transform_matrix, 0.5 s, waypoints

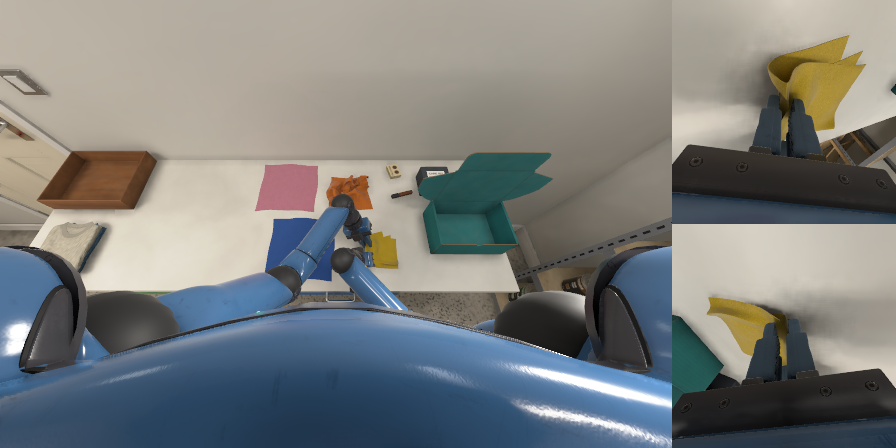R 352 -122 27, 25 -45 -86, 0 88 -47, 12. L 427 -122 27, -26 -45 -86, 0 -89 47, 13. Base. Head 0 63. Camera 93 0 846, 46 0 -89, 0 -100 0
right matrix: -0.968 0.004 0.250 0.352 -0.114 0.884 -0.454 -0.122 -0.223 -0.468 -0.855 0.027; gripper: 0.012
left matrix: 0.966 -0.004 -0.258 0.427 -0.124 -0.885 -0.449 -0.122 -0.226 0.465 -0.856 0.027; gripper: 0.013
base: 0.000 0.000 0.000
head: 0.000 1.098

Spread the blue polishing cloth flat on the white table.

right matrix: -0.968 0.004 0.250 0.352 -0.104 0.903 -0.416 -0.114 -0.227 -0.429 -0.874 0.030; gripper: 0.024
left matrix: 0.967 -0.005 -0.257 0.428 -0.114 -0.905 -0.411 -0.114 -0.230 0.426 -0.875 0.030; gripper: 0.027
